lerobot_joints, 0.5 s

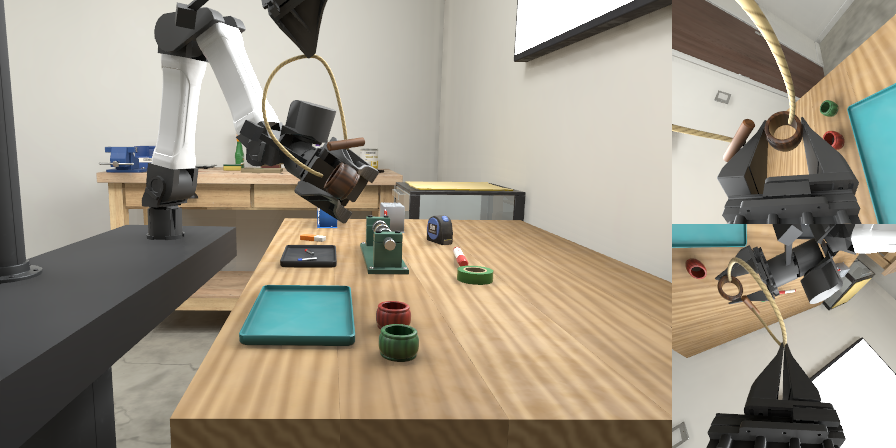R joints 41 6 73 49 83 42, 362 33 360, 51 62 -60, -23 77 59, 2. L joints 22 10 143 -47 58 112, 408 27 191, 56 -80 -23, -54 -13 -83, 45. Camera 440 -658 242, -6 99 -16, 100 6 1
{"right_j1.pos": 41.3, "right_j2.pos": 5.9, "right_j3.pos": 72.6, "right_j4.pos": 48.7, "right_j5.pos": 82.9, "right_j6.pos": 42.4, "right_grip.pos": 2, "left_j1.pos": 21.6, "left_j2.pos": 10.1, "left_j3.pos": 142.9, "left_j4.pos": -47.0, "left_j5.pos": 57.5, "left_j6.pos": 112.2, "left_grip.pos": 60}

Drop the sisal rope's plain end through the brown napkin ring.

{"right_j1.pos": 41.2, "right_j2.pos": 6.0, "right_j3.pos": 73.4, "right_j4.pos": 48.1, "right_j5.pos": 82.8, "right_j6.pos": 42.4, "right_grip.pos": 0, "left_j1.pos": 23.2, "left_j2.pos": 6.6, "left_j3.pos": 144.9, "left_j4.pos": -44.1, "left_j5.pos": 58.3, "left_j6.pos": 110.8, "left_grip.pos": 55}
